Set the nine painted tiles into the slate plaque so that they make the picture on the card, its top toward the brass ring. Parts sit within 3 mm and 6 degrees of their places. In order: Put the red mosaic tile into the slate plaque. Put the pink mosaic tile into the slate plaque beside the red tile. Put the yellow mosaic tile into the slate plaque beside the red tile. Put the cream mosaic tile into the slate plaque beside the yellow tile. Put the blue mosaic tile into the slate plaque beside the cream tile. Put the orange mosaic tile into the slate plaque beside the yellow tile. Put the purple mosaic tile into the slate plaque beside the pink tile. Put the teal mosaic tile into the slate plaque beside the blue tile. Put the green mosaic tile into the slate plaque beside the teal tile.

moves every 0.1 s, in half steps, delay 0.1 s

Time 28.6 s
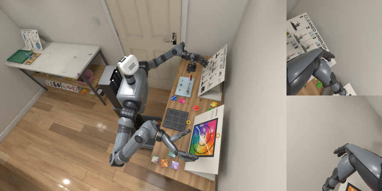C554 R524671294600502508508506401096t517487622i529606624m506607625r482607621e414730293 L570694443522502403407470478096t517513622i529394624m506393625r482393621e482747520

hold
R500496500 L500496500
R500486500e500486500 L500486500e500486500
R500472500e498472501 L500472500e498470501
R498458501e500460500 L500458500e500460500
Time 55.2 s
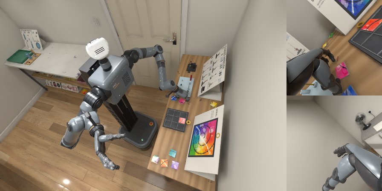C554 R448638283597502476476506403096t517487622i529606623m506607625r482607621e344697316 L537772421509598517408502539037t517490614i527417615m506456575r487460567e493702509

L499502503
L501500502
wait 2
L499502498
L498506496
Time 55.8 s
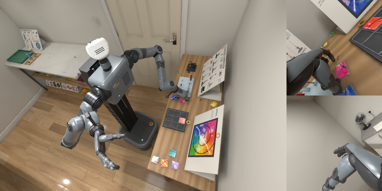C554 R448638283597502476476506403096t517487622i529606623m506607625r482607621e344697316 L537773421510598517407503538037t517490614i527417615m506456575r487460567e492702509

L498510496500502500500
L498510496
L498512496502502499500
L499512498
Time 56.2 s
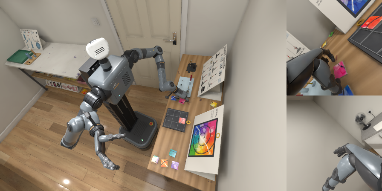C554 R448638283597502476476506403096t517487622i529606623m506607625r482607621e344697316 L537775421510598517408503538037t517490614i527417615m506456575r487460567e492704508

L500510500
L500510500
L500512500
L500512500
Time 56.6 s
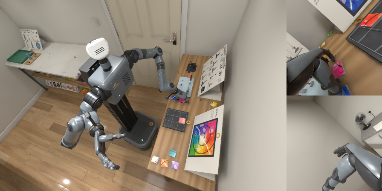C554 R448638283597502476476506403096t517487622i529606623m506607625r482607621e344697316 L537777420510598518408503539037t517490614i527417615m506456575r487460567e492705508

L500512500
L500500500
hold
hold
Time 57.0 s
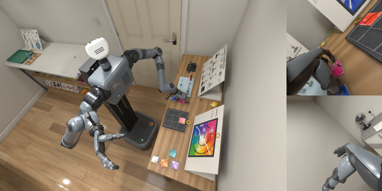C554 R448638283597502476476506403096t517487622i529606623m506607625r482607621e344697316 L536778420510598518408503539037t517490613i527417615m506456575r487460567e492706507

hold
hold
hold
L500502500
L500504500t501497496i500503496
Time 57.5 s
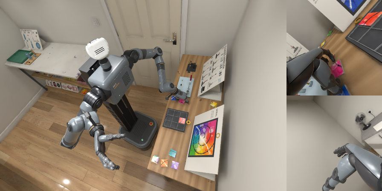C554 R448638283597502476476506403096t517487622i529606623m506607625r482607621e344697316 L537778420510598518408503539037t517490613i527417615m506456575r487460567e492706507

Lt501495495i500505494
L500504500t501495495i500505495
Lt500495497i500505497
Lt500496499i500504499
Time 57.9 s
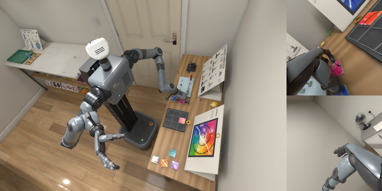C554 R448638283597502476476506403096t517487622i529606623m506607625r482607621e344697316 L537779420510598518408503539030t518485608i527422610m506456575r487460567e491706507

Lt500495500i500505500
Lt500499500i500502500
Lt500498499i500502499
L501500502t500496499i500503499m500500497r500500498
L501494502i500503499r500500497
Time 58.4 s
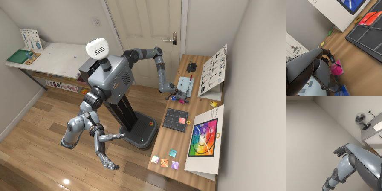C554 R448638283597502476476506403096t517487622i529606623m506607625r482607621e344697316 L536779420511598518408503539026t518483608i526425609m506456575r487460567e492706507

L500484500t500495499i500505499m500500497
L499474498t501494499i500506498m500500497r500500497
L499470498m500500497r500500497
L500480500t501493499i500507498m500500497
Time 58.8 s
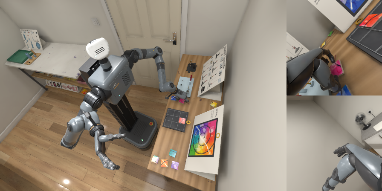C554 R448638283597502476476506403096t517487622i529606623m506607625r482607621e344697316 L537776420510598518408503539026t517482608i527425609m506456571r487460563e492705508

Li500508498m500500497r500500497
hold
Lt501492498m500500497r500499497
hold
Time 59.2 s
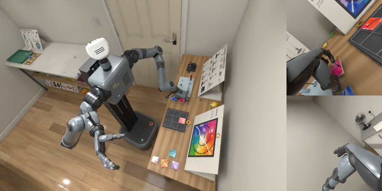C554 R448638283597502476476506403096t517487622i529606623m506607625r482607621e344697316 L537773420510598518408503539026t517483608i526426609m506456567r487460559e492704508

hold
Lm500499498r500499498
hold
L500502500
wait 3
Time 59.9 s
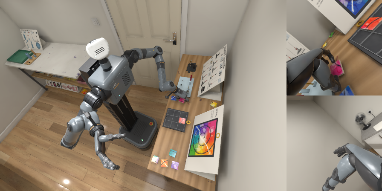C554 R448638283597502476476506403096t517487622i529606623m506607625r482607621e344697316 L537773420510598518408503539026t517483608i526426609m506455564r487458556e492704508

L499494498500506500500
L498488496500512500500
L500482491500518500500
L499480485498526501500
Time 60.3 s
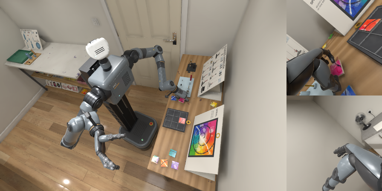C554 R448638283597502476476506403096t517487622i529606623m506607625r482607621e344697316 L536772420511598517410503544026t517483608i526426609m506455564r487458556e492703509

L499482476497532499500
L498484470499534498500
L498486465500536500500
L498490465500538500500
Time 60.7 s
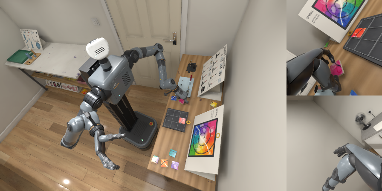C554 R448638283597502476476506403096t517487622i529606623m506607625r482607621e344697316 L537769415515598514421503561026t517483608i526426609m506455564r487458556e494699510

L498492465499536498500e518480491
L498494465497536499500e517482489
L498494465498536501500
L498496463498536501500
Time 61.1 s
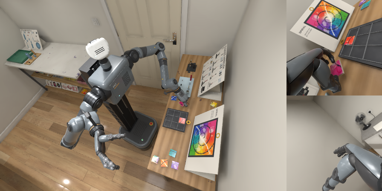C554 R448638283597502476475506403096t517487622i529606623m506607625r482607621e344697316 L536767406518598509444503583026t517482608i526426609m506455564r487458556e497695508

L497496462500536500500
L497498462500538500500
L498500463499538498500
L498502465497536499500
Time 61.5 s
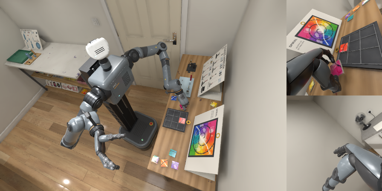C554 R448638283597502476475506403096t517487622i529606623m506607625r482607621e344697316 L536767399520598504465503594026t517482608i526426609m506455564r487458556e502692504

L498502463498536501500
L498502463500536500500
L497504462500536500500
L496506464500536500500
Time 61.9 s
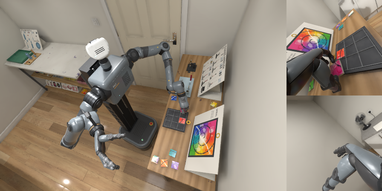C554 R448638283597502476475506403096t517487622i529606623m506607625r482607621e344697316 L536768391520598498492503600026t517482608i526426609m506455564r487458556e507688497

L498508470500532500500
L498510474500526500500
L498510483500520500500
L499508489498514501500
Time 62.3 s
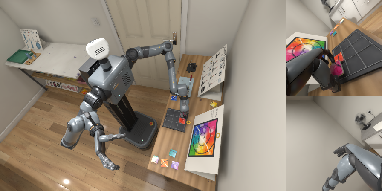C554 R448638283597502476475506403096t517487622i529606623m506607625r482607621e344697316 L535770384519598493518503598026t517482608i526426609m506455564r487458556e513682488

L500504496500508500500
hold
hold
hold
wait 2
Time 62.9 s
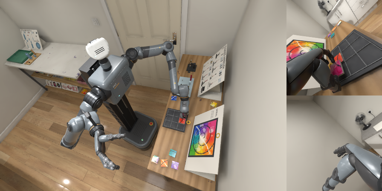C554 R448638283597502476476506403096t517487622i529606623m506607625r482607621e344697316 L535771383518598492523503597026t517482608i526426609m506455564r487458556e514680485

hold
L501512506500498504500
L502524508500496509500
L501526506
L501520502
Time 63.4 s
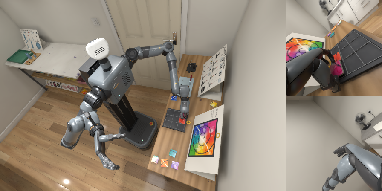C554 R448638283597502476476506403096t517487622i529606623m506607625r482607621e344697316 L535774384514599493521504598026t517482608i526426609m506455564r487458556e514681484

L501514502
L500508500t501494499i499506498r500499500
L498504501t501498500i500502500r500499500
Lt500501500i500499500r500501500
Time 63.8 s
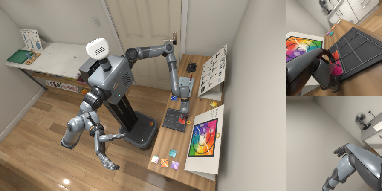C554 R448638283597502476476506403096t517487622i529606623m506607625r482607621e344697316 L535777384514599493521504598026t517482608i526425610m506455564r486458556e514683483

L501502502t500502500r500501500
Lt499503500i500498499
Lt500503501i500497500
Lt500503501
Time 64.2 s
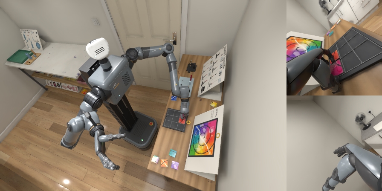C554 R448638283597502476476506403096t517487622i529606623m506607625r482607621e344697316 L535777384514599493521504598029t517484608i527424609m506455564r487458556e514683483

Lm500501504r500501504
Lt500501500m500501507r500501505
Lm500501507r500501505
L500498500r500500504
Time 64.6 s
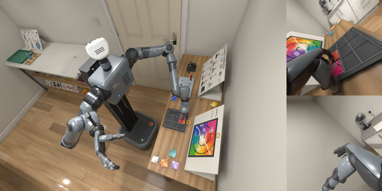C554 R448638283597502476476506403096t517487622i529606623m506607625r482607621e344697316 L535777384514599493521504598031t517486609i527422610m506456567r487459559e514683483

L500490500
L500480500t500503504i500497504m500500502r500500503
L504472503500492500500t500504505i500496506m500500502r500500503
L512466507500484500500m500500503
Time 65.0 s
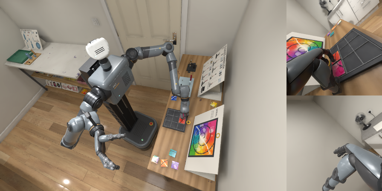C554 R448638283597502476476506403096t517487622i529606623m506607625r482607621e344697316 L535775384514599493521504598032t517487609i527421611m506456572r487459564e514682484

L526464516499478498500i500499502r500500502
L540462523498472496500
L552464528500466496500
L560470531500464496500
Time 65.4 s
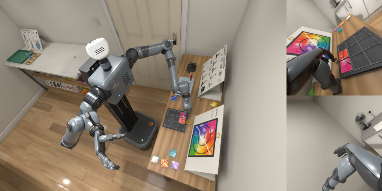C554 R448638283597502476476506403096t517487622i529606623m506607625r482607621e344697316 L542766388518598495502504600037t517490614i527418615m506456575r487459566e512681490

L564478531499464494500
L569484531499464494500e490512516
L570494530502464495500e494516505
L570502528502464495500e496522497
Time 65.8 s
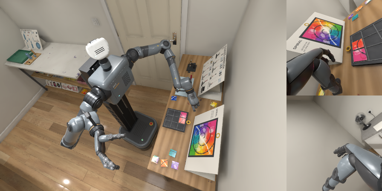C554 R448638283597502476476506403096t517487622i529606623m506607625r482607621e344697316 L556762395522597501475505597037t517490614i527418615m506456575r487459567e509683495

L570512524502462495500e497528490
L570516519501462493500
L571516517503464492500
L570518515505464491500
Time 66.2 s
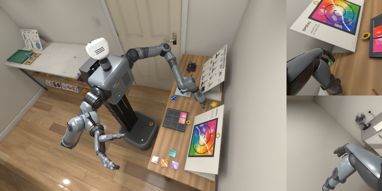C554 R448638283597502476476506403096t517487622i529606623m506607625r482607621e344697316 L571764400525596509450505586037t517490614i527418615m506456575r487459567e509689493

L569518513505464493500
L568520511505464493500
L569518509507464492500
L566520508509466491500
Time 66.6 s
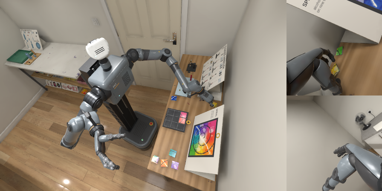C554 R448638283597502476475506403096t517487622i529606623m506607625r482607621e344697316 L586768403526594520429505570037t517490614i527418615m506456575r487459567e510696485

L561518506507470492500
L549518505507474492500
L537516502506480495500
L523514502505486497500
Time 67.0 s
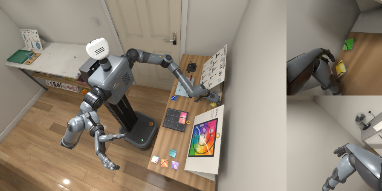C554 R448638283597502476475506403096t517487622i529606623m506607625r482607621e344697316 L598771405526592530416506553037t517490614i527418615m506456575r487459567e510701471

L512506501
L504502500501498497500
hold
hold
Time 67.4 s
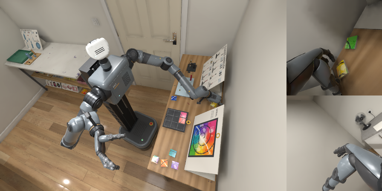C554 R448638283597502476476506403096t517487622i529606623m506607625r482607621e344697316 L601773405526591533413507549037t517490614i527418615m506456575r487459567e510702466

hold
L498506496500502500500
L499514494501504502500
L499520494
L501522497
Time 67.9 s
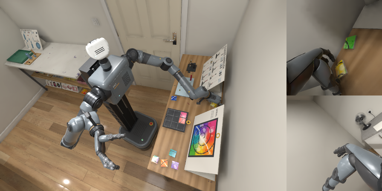C554 R448638283597502476476506403096t517487622i529606623m506607625r482607621e344697316 L601774405526591533414506551037t517490614i527418615m506456575r487459567e510703465

L499522498
L500516500
hold
hold
